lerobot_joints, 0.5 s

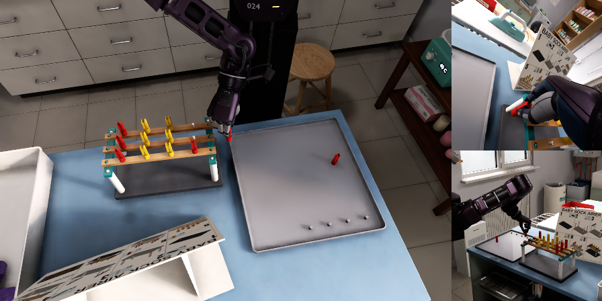R joints 119 22 -132 121 59 -68 123, 490 -71 176, 5 -1 -100, 96 -27 5, 0, tips 13 32 104, 13 48 105, 6 37 54, -9 34 49, -18 35 44. Torso joints 728. Base. Camera 943 -17 809, -53 -7 -84, -9 100 -3
{"j1.pos": 119.1, "j2.pos": 22.3, "j3.pos": -131.8, "j4.pos": 120.8, "j5.pos": 58.6, "j6.pos": -67.7, "j7.pos": 122.8, "grip.pos": 0, "thumb_x.pos": 12.6, "thumb_y.pos": 31.8, "thumb_z.pos": 104.5, "index_x.pos": 13.4, "index_y.pos": 47.8, "index_z.pos": 105.5, "middle_x.pos": 5.7, "middle_y.pos": 37.1, "middle_z.pos": 54.3, "ring_x.pos": -8.7, "ring_y.pos": 34.5, "ring_z.pos": 48.7, "little_x.pos": -18.2, "little_y.pos": 34.7, "little_z.pos": 44.1, "t1.pos": 727.5, "forward.pos": 0.0, "left.pos": 0.0, "turn_left.pos": 0.0}

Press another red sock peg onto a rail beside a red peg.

{"j1.pos": 122.0, "j2.pos": 49.4, "j3.pos": -126.9, "j4.pos": 124.0, "j5.pos": 58.8, "j6.pos": -55.8, "j7.pos": 81.0, "grip.pos": 0, "thumb_x.pos": 13.6, "thumb_y.pos": 40.1, "thumb_z.pos": 102.4, "index_x.pos": 14.6, "index_y.pos": 39.2, "index_z.pos": 102.6, "middle_x.pos": 5.6, "middle_y.pos": 37.0, "middle_z.pos": 54.1, "ring_x.pos": -8.9, "ring_y.pos": 34.6, "ring_z.pos": 48.6, "little_x.pos": -17.7, "little_y.pos": 33.9, "little_z.pos": 44.5, "t1.pos": 727.0, "forward.pos": -0.1, "left.pos": 0.0, "turn_left.pos": 0.0}
